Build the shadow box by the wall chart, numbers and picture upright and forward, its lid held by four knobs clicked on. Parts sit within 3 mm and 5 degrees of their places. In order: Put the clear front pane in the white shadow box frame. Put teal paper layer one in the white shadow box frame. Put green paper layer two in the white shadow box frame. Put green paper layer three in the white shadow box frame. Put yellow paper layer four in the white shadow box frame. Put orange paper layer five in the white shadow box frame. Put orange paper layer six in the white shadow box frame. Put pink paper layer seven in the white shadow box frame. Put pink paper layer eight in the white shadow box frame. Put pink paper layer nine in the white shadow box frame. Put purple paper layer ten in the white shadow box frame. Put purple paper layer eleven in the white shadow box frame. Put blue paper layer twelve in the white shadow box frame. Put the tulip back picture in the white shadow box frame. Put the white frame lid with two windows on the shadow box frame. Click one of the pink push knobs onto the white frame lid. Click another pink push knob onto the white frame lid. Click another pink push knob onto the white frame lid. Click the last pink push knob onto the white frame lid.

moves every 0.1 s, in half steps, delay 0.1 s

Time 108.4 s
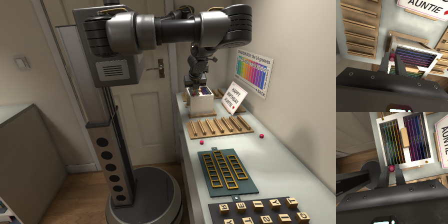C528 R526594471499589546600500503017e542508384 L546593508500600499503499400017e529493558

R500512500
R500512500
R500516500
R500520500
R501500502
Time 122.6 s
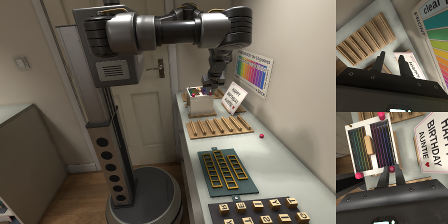C528 R550595472500589545600499503017e542509384 L583583522512599511572499431038e532491550

R504464495498502501500
R522464467501504502500
R543476437503508501500
R559502418503512501500
R562526414503514501500
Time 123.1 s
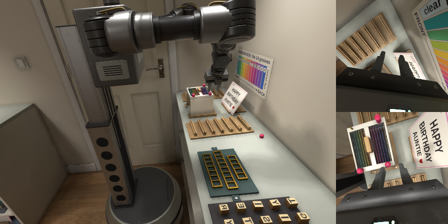C528 R554588466501589546600499500038e542505377 L583583523512599511572499431038e532491550

R563544416503514501500
R563550416504514500500
R561550417504512500500
R561550417503512498500
R563550416502514499500
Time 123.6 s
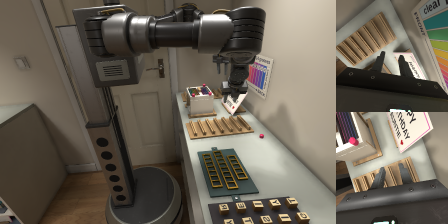C528 R571598444506587548599500488038e538512361 L583583523512599511572499431038e532491550

R561548417503514501500
R561550417504514500500
R561550417503514498500
R561550417503514498500
R558546419502512499500
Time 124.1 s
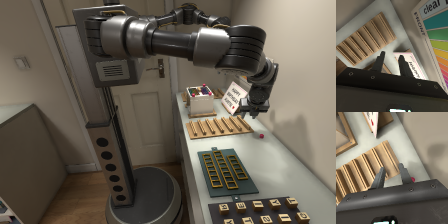C528 R587612422512586550597500476038e535521353 L583583522512599511572499431038e532491550

R545536436502510499500
R531524459502508499500
R514514482
R506504494
hold
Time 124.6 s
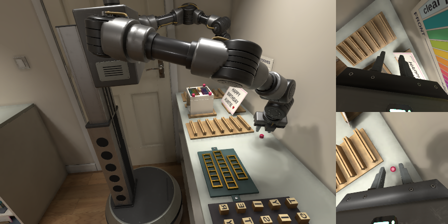C528 R597620408516585550595500469038e534527353 L583583522512599511572499431038e532491550

hold
hold
R500506500
R500514500
R498526501498500501500
R498532501
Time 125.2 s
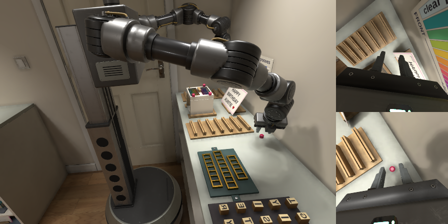C528 R597621407517585550595500468038e534528354 L583583522512599511572499431038e532491550

R498528501
R499520498
hold
R500504500
hold
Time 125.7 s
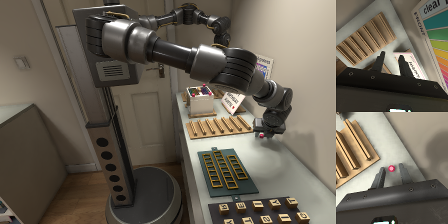C528 R597627407516585549595500468038e533532357 L583583522512599511572499431038e532491550

R500500500500500500462
hold
hold
hold
hold
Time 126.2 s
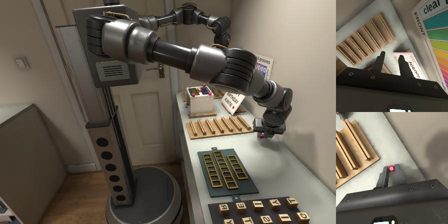C528 R597628407516585549595500468017e533533357 L583583522512599511572499431038e532491550

hold
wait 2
R498482501
R496460505
R483440522498500501500
R466434543
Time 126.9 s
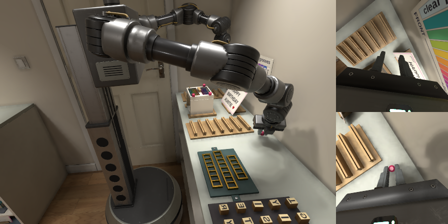C528 R596622408517586549595500468017e534530355 L583583522512599511572499431038e532491550

R451436564e501450478
R443444574500498500500
R438450582
R438452582500496500500
R438452582
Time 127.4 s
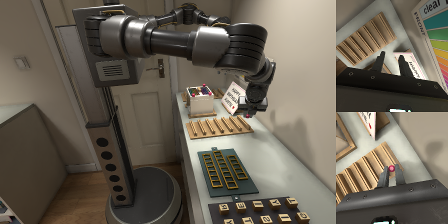C528 R583607426516586549595499469017e534519351 L583583522512599511572499431038e532491550

R438450582
R438450582501498502500
R438452582
R438452582500496500500
R436452583
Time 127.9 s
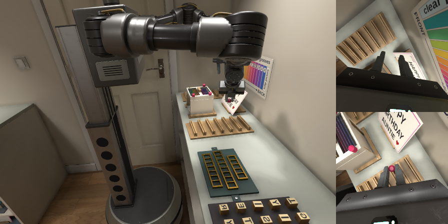C528 R567595447515586549596500471017e537513357 L583583522512599511572499431038e532491550

R437458584e517468565
R434468587498498501500e516476575
R432480588e513488584
R432492590500498500500e510496588
R432500590500498500500
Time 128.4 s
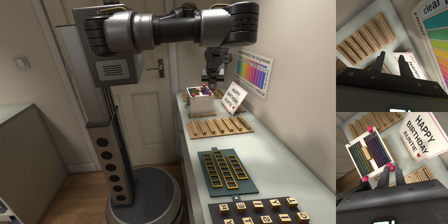C528 R550586470514586549596499473017e541507375 L583583522512599511572499431038e532490550

R432500590500496500500
R429502590
R431502589
R433502589500498500500
R438506582
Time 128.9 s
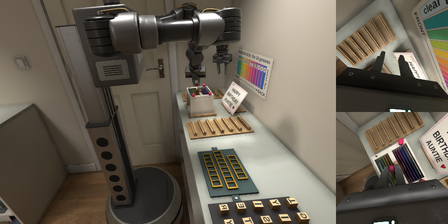C528 R532587494513586549597500475017e541508400 L583583522512599511572499431038e532491550

R455518557
R476528529
R492520510
hold
R499500498
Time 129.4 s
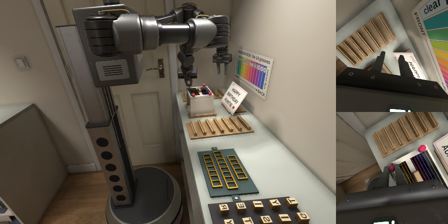C528 R524591504513586549597499475017e537512415 L583583522512599511572499431038e532491550

hold
hold
R500500500
hold
hold
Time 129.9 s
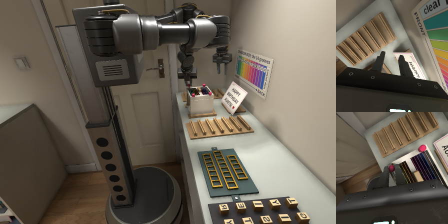C528 R524591504513586549597499475017e537512415 L583583523512599511572499431038e532491550

R500500500
R500502504
R503502508
R504502510
R502504511
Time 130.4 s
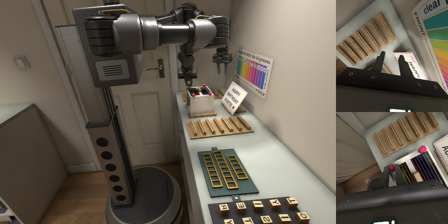C528 R525591505513586549597499475017e537513416 L583583523512599511572499431038e532491550

R502504511
R502504511
R503506508
R501510502
R500510500
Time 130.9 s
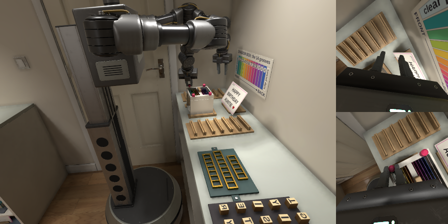C528 R525593508513586549597500475017e536514418 L583583523512599511572499431038e532491550

R501510497
R500512500
R500512500
R500514500
R500520500
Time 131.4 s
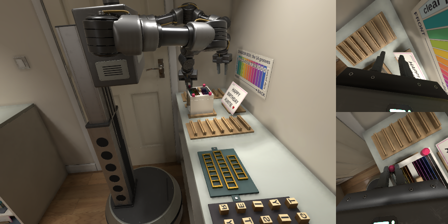C528 R525595508513586550597499475017e536516418 L583583522512599511572499431038e532491550

R500522500
R501500502498500501500
hold
R501498502
hold
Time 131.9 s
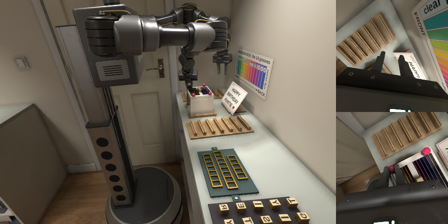C528 R525595508513586549597500475017e536516418 L583583523512599511572499431038e532491550

R500498500
hold
hold
R500496500497500499500
hold
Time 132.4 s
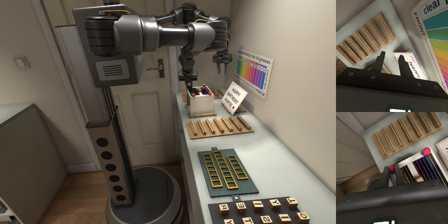C528 R525595508513586549597500475016e536516418 L583583522512599511572499431038e532491550

hold
hold
hold
R500500500
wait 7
R500498500498500501521
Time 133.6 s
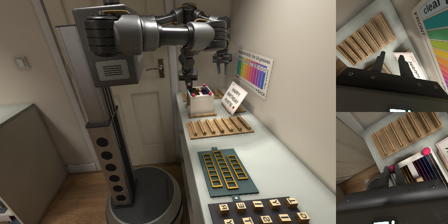C528 R525595508513587548597499475016e536516418 L583583522512599511572499431038e532491550

R499494498
R499478498497502499500
R500458496
R500438481
R499428458
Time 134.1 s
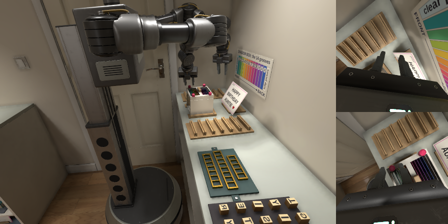C528 R525589507513587547597499475037e536512419 L583583523512599511572499431038e532491550

R501438426
R502458402
R504468391
R504472394
R502478416
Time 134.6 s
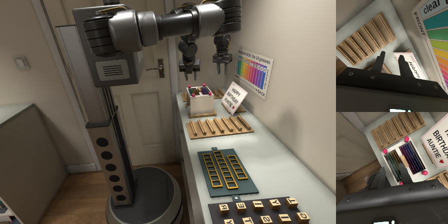C528 R526576485513587547597499474037e541501401 L583583522512599511572499431038e532491550

R500488443
R501494471
Re500490488
hold
hold
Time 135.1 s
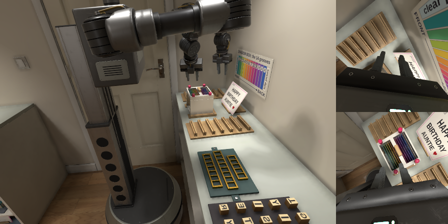C528 R526573475513587547597499475037e542498389 L583583522512599511572499431038e532491550

hold
hold
hold
hold
hold
